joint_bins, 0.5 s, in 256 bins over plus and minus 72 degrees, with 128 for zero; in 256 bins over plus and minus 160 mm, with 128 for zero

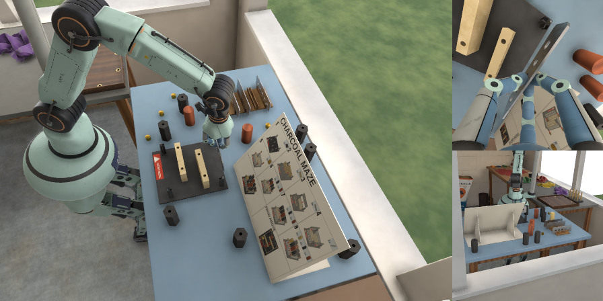R joints 24 18 96 8 59 -29, 437 -186 139, -1 6 -100, 100 1 -1, 0, tips 0 -9 147, 6 5 146, -6 5 146. Torso joints 238. Base. Camera 321 -721 932, 14 53 -84, 97 -24 1

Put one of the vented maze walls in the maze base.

129 130 127 129 129 126 0 128 128 128 128 128 128 128 128 128 128 128 128 128
